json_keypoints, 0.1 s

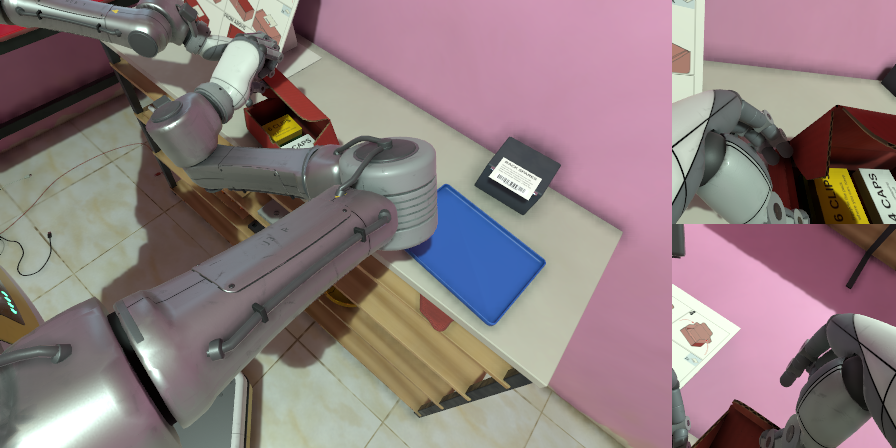R 630 111 943, 82 14 -55, 54 9 83, 29, tips 13 19 134, 17 82 136, 6 47 80, -11 44 71. L 653 170 831, -13 -76 -63, -99 5 14, 53, tips 13 -16 134, 24 -84 135, 6 -86 136, -12 -86 131. Base. Camera 230 -359 1372, 45 30 -84, 66 -75 9
{"right": {"points": [531.9, 93.7, 1009.0, 617.1, 108.5, 922.3, 643.7, 113.1, 963.1], "thumb": [13.4, 19.3, 134.2], "index": [16.6, 81.9, 135.5], "middle": [6.3, 46.8, 80.1], "ring": [-10.7, 43.5, 71.1]}, "left": {"points": [668.7, 261.3, 907.3, 617.4, 171.7, 836.1, 689.3, 167.9, 826.2], "thumb": [12.9, -16.0, 134.2], "index": [24.4, -83.6, 134.8], "middle": [6.1, -86.1, 135.5], "ring": [-11.6, -86.3, 131.0]}, "base": [0.0, 0.0, 0.000]}

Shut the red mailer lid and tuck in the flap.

{"right": {"points": [539.3, 92.8, 1013.5, 623.8, 107.7, 926.2, 650.5, 112.3, 966.3], "thumb": [13.3, 20.3, 134.2], "index": [16.5, 81.4, 135.4], "middle": [6.7, 46.9, 79.7], "ring": [-10.7, 43.3, 70.8]}, "left": {"points": [666.4, 260.2, 896.7, 615.6, 171.1, 824.4, 688.1, 167.3, 815.2], "thumb": [12.8, -14.6, 133.9], "index": [23.4, -84.1, 134.9], "middle": [6.3, -85.1, 135.4], "ring": [-11.7, -86.5, 131.1]}, "base": [0.1, 0.0, 0.000]}
